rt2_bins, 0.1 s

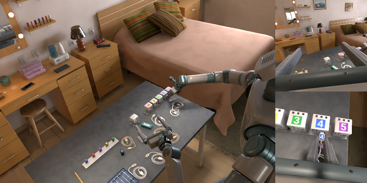R 665 -526 54, 49 -20 -85, -39 -92 -1, 15. L 619 79 360, 71 -70 -7, -70 -72 6, 128. Camera 257 897 1292, 35 -71 -62, -93 -36 -11

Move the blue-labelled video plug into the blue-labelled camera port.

0 129 128 128 128 128 128 255 128 128 128 128 128 128 0
